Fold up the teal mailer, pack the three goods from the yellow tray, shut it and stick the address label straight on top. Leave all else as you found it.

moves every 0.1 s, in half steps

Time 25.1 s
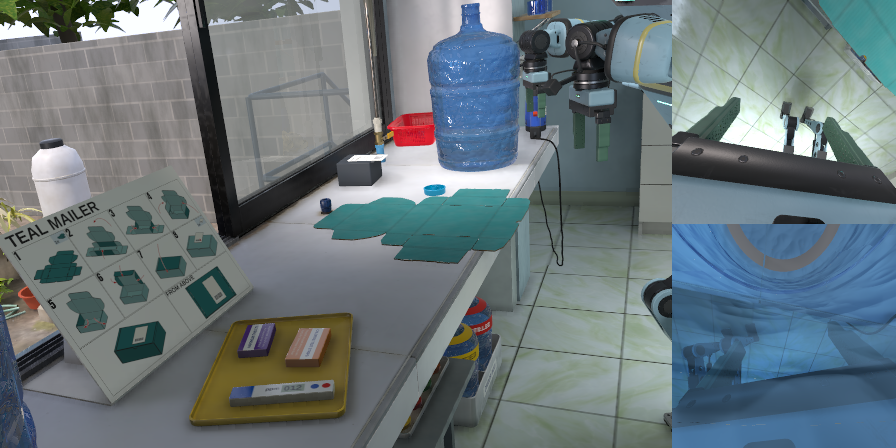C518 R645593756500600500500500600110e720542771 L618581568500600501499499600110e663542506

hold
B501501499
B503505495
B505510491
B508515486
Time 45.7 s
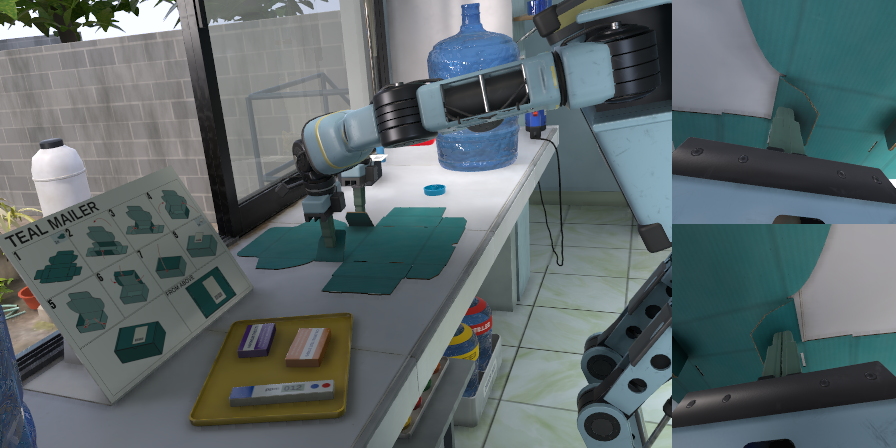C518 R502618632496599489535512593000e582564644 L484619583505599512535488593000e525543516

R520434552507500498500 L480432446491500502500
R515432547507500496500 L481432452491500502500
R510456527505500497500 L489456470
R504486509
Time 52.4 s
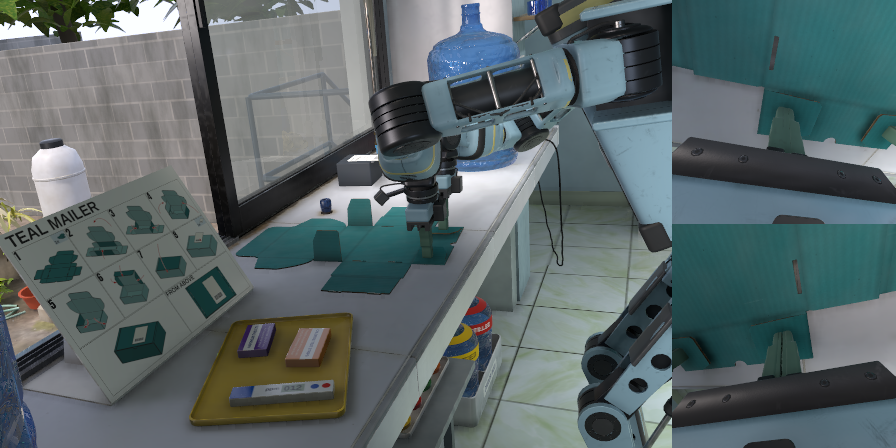C518 R548627611496599490534511593000e611584663 L535628572503599509534490594000e522541496

hold
R502504500 L500502500
R505478512498500500500 L497476489502500499500
R508448525496500501500 L492446475505500497500e498464456
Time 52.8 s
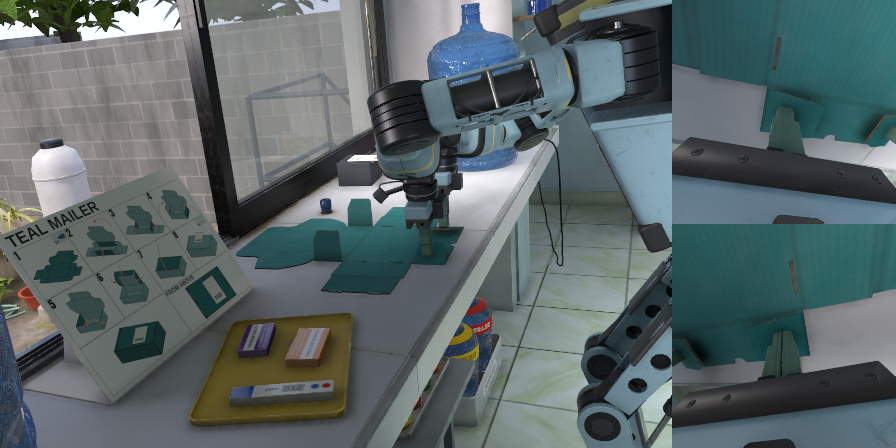C518 R549624612496599489534512593000e612584664 L535624570504599511534489594000e522541494

R513434540498500500500 L487434462502500499500e501454447
R519440550503498497500 L483440451498500501500e504458448
R518434554507498498500e504452542 L482434448493500502500e508454450
R517432547509500498500e496432549 L483430453491500502500
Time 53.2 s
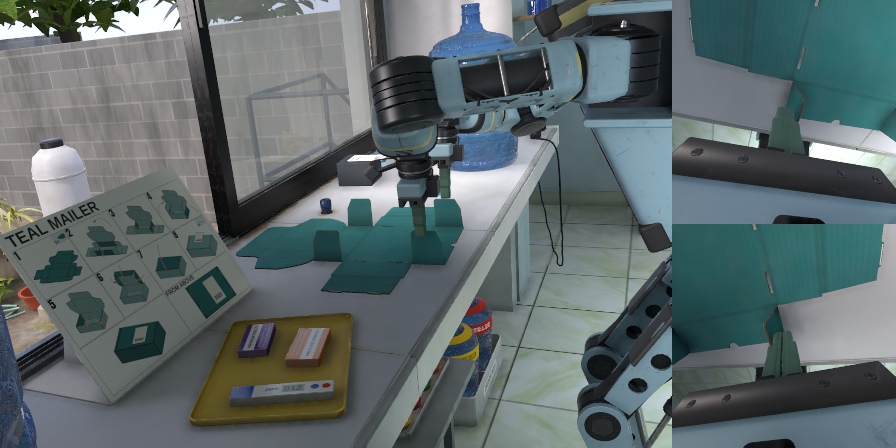C518 R553609623496600492534509594000e614577673 L531609560503600509534491594000e523531483

R510456527e494448534 L491454471
R504486509
R500500502500500498500 L500500500498500500500
hold
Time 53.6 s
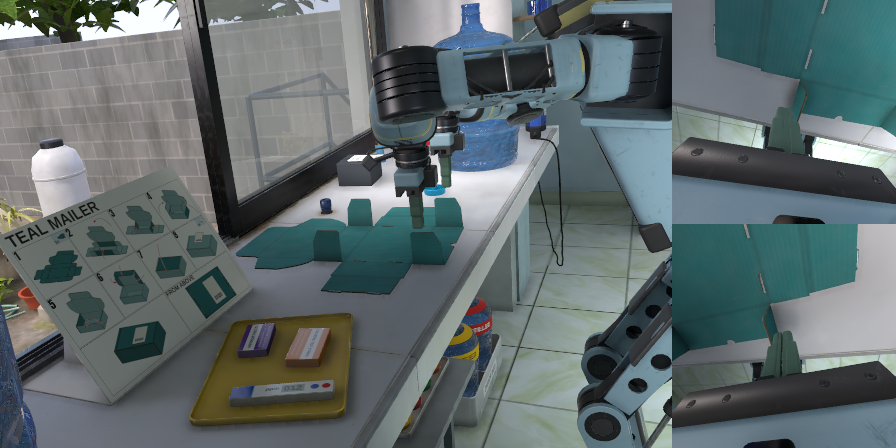C518 R554606625497600493534507594000e613570677 L530606557503600507534493594000e524527480

R500500500
R481498487496500501500 L479502509500520502516
R443496464489500503500 L443504529501552502500
R416498447484500506500 L417506544503574505532
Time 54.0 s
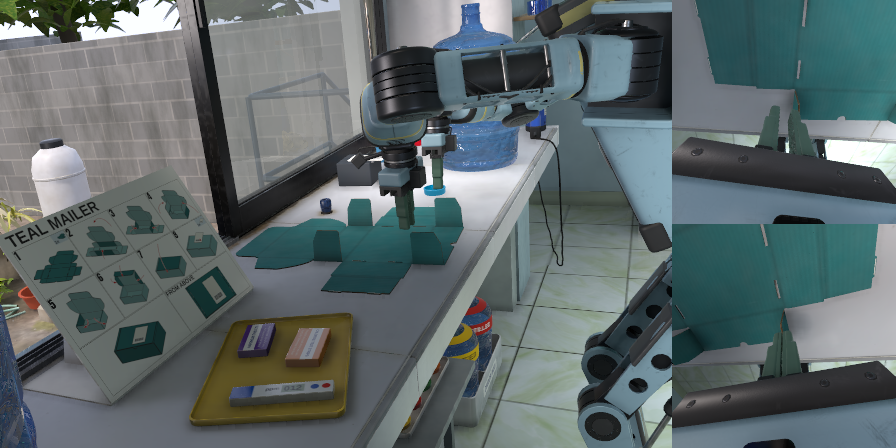C518 R546605620496599488534513593000e609571674 L522606562503600507556493582020e523528483

R411504441480500507500 L408506548505582505500
R418512439477500509500 L411504546505582505520e494508552
R425520436477500509500 L413502547504582507500e495508556
R431530436475500510500 L415502545504580507518e496516559
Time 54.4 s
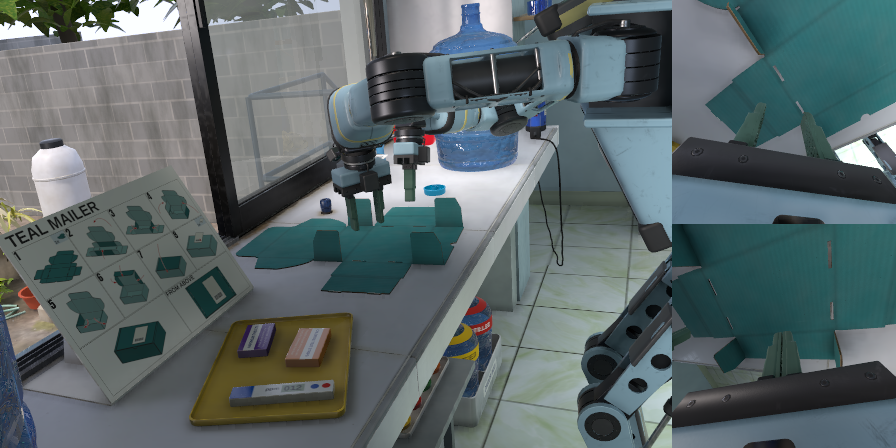C518 R529608607491595472532530590000e599573663 L503607572503600508594494534054e522530494

R436538435472500512500 L417504544503576505500e499522564
R439538436472502512500 L420502542504574507518e502522568
R445538439475502510500 L425502539504570507500e505522573
R448536444477500511500 L429502538502566507500e512522579
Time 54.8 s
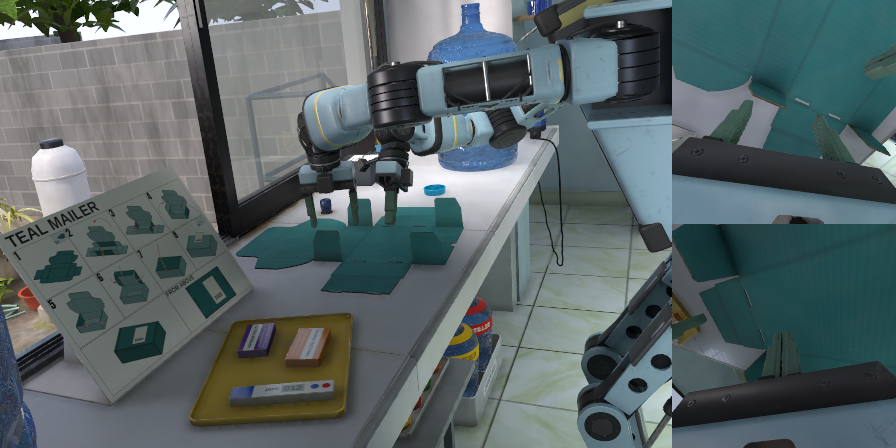C518 R516616593484587454530549582000e595578652 L486608581504599509598498481080e522535509

R464528460484500508500 L450504527501548504500e514518561
R483512484 L478500513501522502500
R497502497498502501500
hold
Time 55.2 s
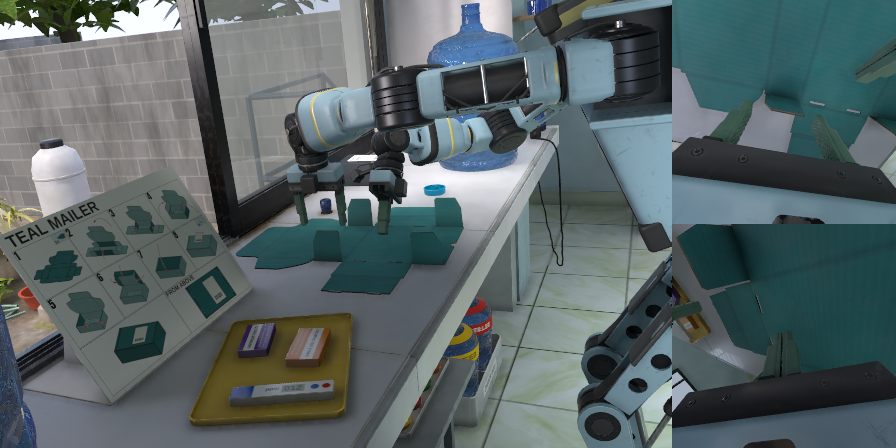C518 R512619589482584449529554579000e594580647 L482608584504599510594499466080e524537517

R500500500
R500516500 L498516500
R502540499 L500538500
R502546499 L501554502
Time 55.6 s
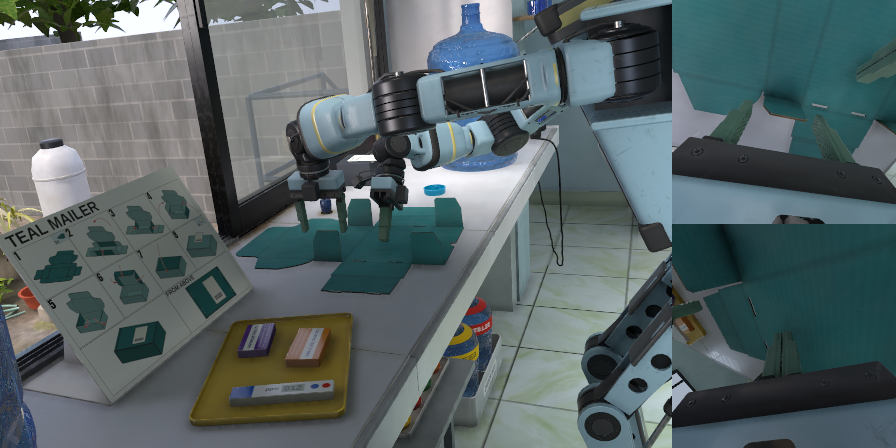C518 R513624589482584449529554579000e595581647 L482613584504599510594499466080e525540518

R502534500 L501554502
R500520500 L501556502
R500518498 L501556502
R500516498 L502542500
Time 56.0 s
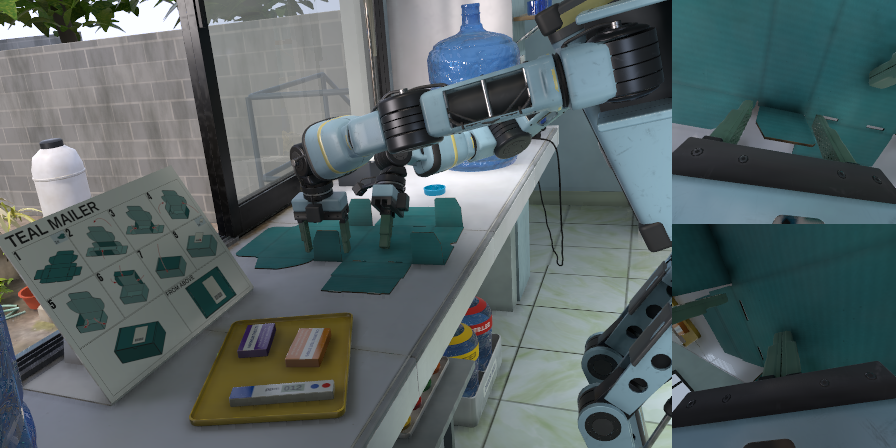C518 R513627589481584449529555579000e595583646 L482624584504599510594499466080e527547521

R500516498
hold
hold
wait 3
L496502501
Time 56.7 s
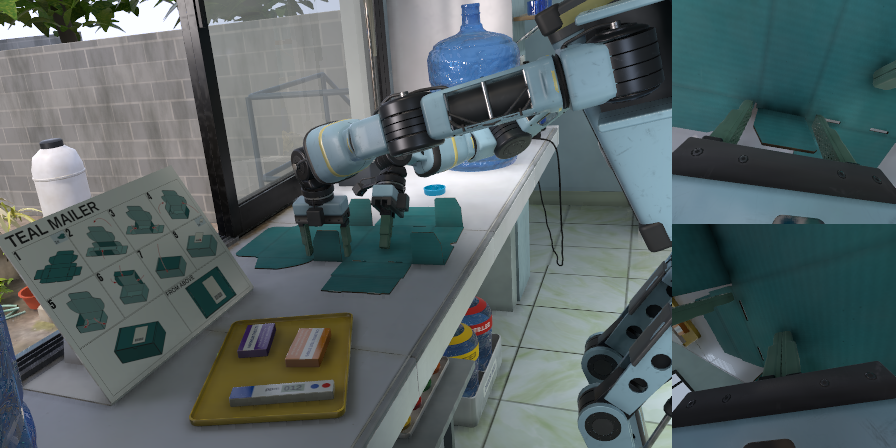C518 R513627589481584448529555579000e595583646 L483626584504599510594500466080e527548522

hold
hold
L498498500
R500516498 L505492497498500501500
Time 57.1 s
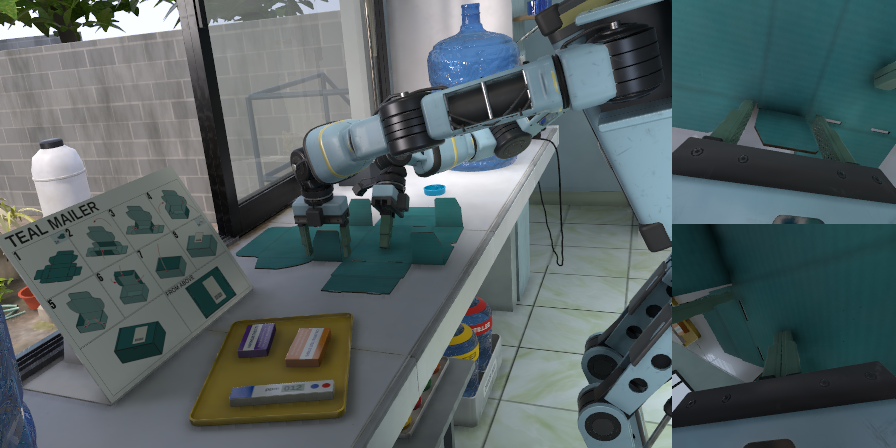C518 R513627589481584448529555579000e595583646 L482626584504599510594499466080e527548522

L514486495495500503500e490476481
L516480494493500502500
L512476495491500502500
L518476494489500502500
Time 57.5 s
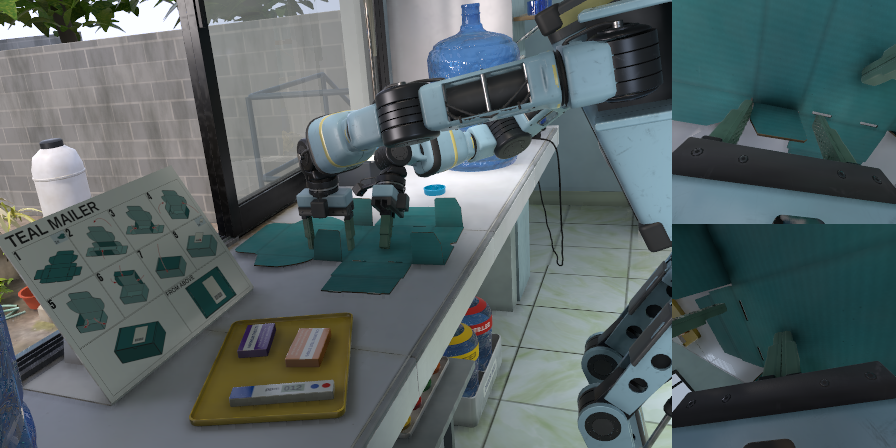C518 R513627589481584448529555578000e595583646 L485621583501600505594501466081e525543519

L525476492489500502500
L531476489492500500500
L536480488
L543484486
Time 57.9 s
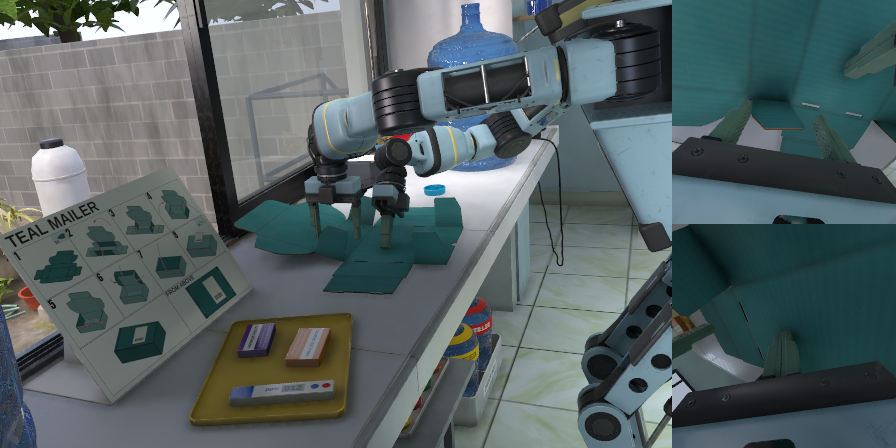C518 R513627589481583448528555578000e595583645 L489615581498600500594502466081e524538515

L549488483499500494494
L551492484e493482468
L554502482
L554510480
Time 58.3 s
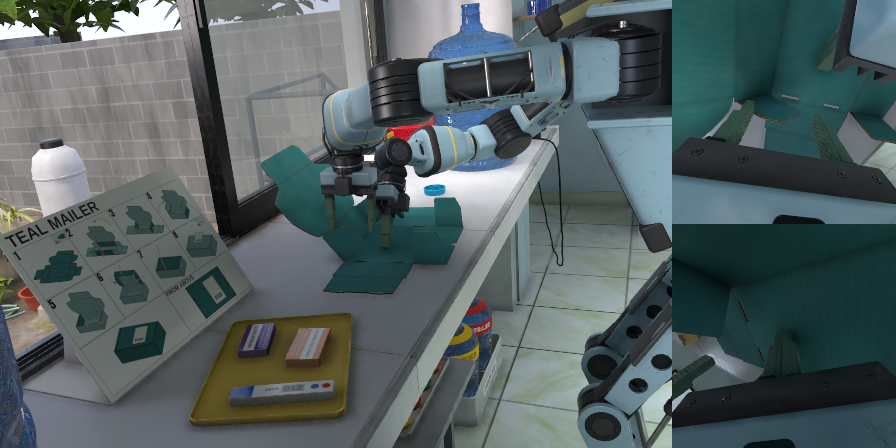C518 R513627589481583448528555578000e595583646 L499611578497600501594503467076e522533507

L554516480
L543520484
L530518489
hold
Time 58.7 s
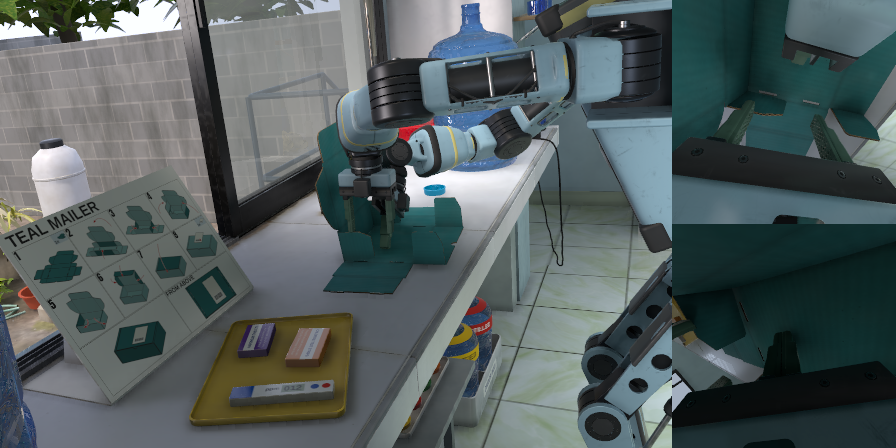C518 R513627589481583448528555578000e595583646 L507612575498600501594502466075e522533502

L505508497
L505490497503500495500
L511472497508500494500
L525468490510500494500e500480467
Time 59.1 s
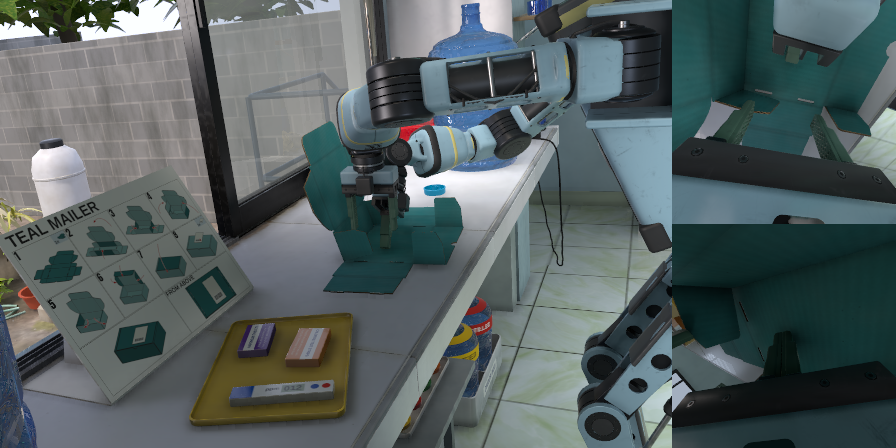C518 R513627589481583448528555578000e595583646 L509609574500600504594501466075e522532499

L544480482507500496503
L564494474505500497500
L580506468505500497500
L589512464e504500458
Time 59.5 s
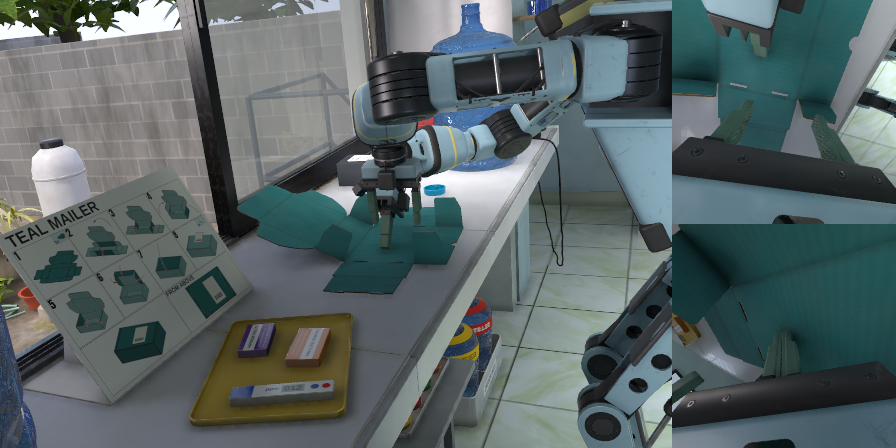C518 R513627589481583448528555578000e595583646 L520607570502600508594501466078e522530490

L584512467503500497500e504498466
L550506481
L516504494
hold
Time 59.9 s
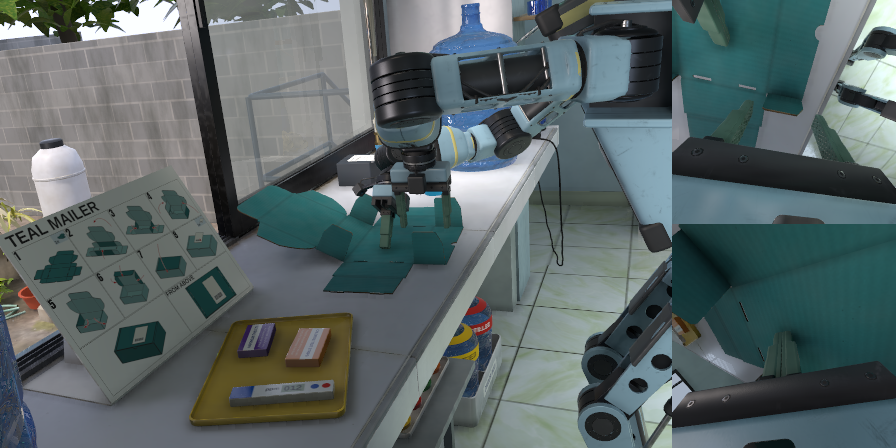C518 R513627589481583448528555578000e595583646 L535608564503599510594500466078e523530485

hold
hold
hold
L498534500
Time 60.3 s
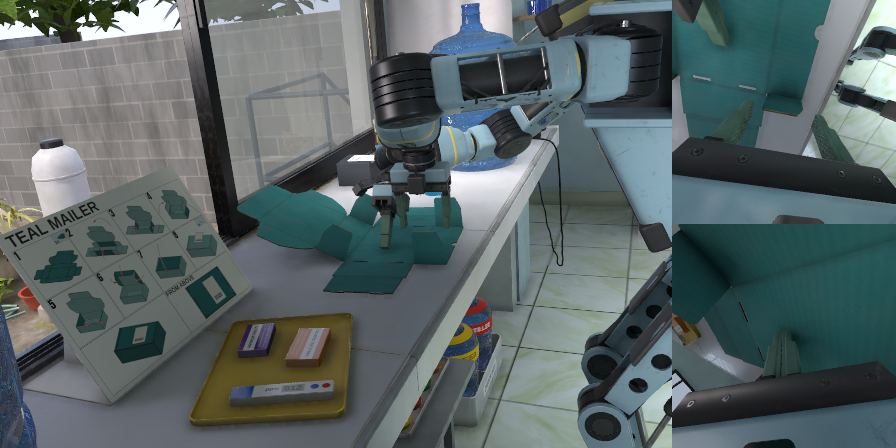C518 R513627589481583448528555578000e595583646 L534608564504599510594500466078e523530486

L500566498500498500500
L500580498
L498570500500498500500
L491538502498498501500
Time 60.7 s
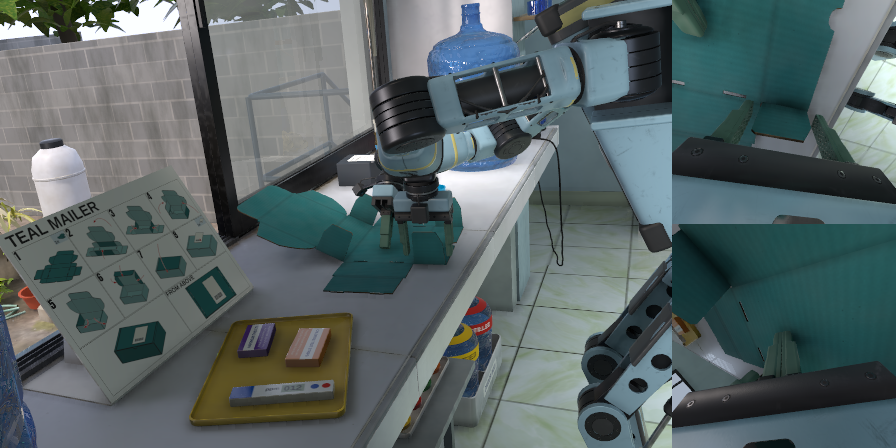C518 R513627589481583448529555578000e595583646 L535624564504600509595499468078e523539488

L484500506e498490518
L480480507493500502500e496478517
L483476504491500502500e497482520
L478474507491500504500
